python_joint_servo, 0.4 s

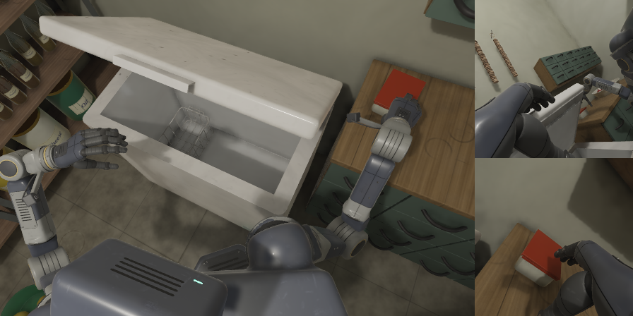R joints 88 47 -28 101 24 -83 6, 342 -661 994, 21 -27 -94, 58 -74 34, 96, tips 15 -12 123, 21 106 124, 4 106 125, -13 107 122, -28 104 102. L joints 42 57 -40 88 132 -85 -49, 422 88 1123, -14 -80 -59, 5 59 -81, 86, tips 15 4 125, 21 -97 125, 4 -98 125, -12 -98 122, -28 -98 106. Torso joints 510. Camera 37 -165 1774, 40 -4 -92, -30 -95 -9
right.servo_j([1.541, 0.815, -0.497, 1.766, 0.423, -1.445, 0.106])
right.gripper.move(0.096)
right.move_thumb(0.015, -0.012, 0.123)
right.move_index(0.021, 0.106, 0.124)
right.move_middle(0.004, 0.106, 0.125)
right.move_ring(-0.013, 0.107, 0.122)
right.move_little(-0.028, 0.104, 0.102)
left.servo_j([0.738, 1.003, -0.704, 1.535, 2.297, -1.486, -0.855])
left.gripper.move(0.086)
left.move_thumb(0.015, 0.004, 0.125)
left.move_index(0.021, -0.097, 0.125)
left.move_middle(0.004, -0.098, 0.125)
left.move_ring(-0.012, -0.098, 0.122)
left.move_little(-0.028, -0.098, 0.106)
torso.move(0.510)

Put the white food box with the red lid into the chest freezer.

right.servo_j([1.417, 0.892, -0.502, 1.475, 0.361, -1.246, 0.127])
left.servo_j([0.739, 1.002, -0.704, 1.536, 2.297, -1.486, -0.854])
left.move_middle(0.004, -0.097, 0.125)
left.move_ring(-0.012, -0.097, 0.122)
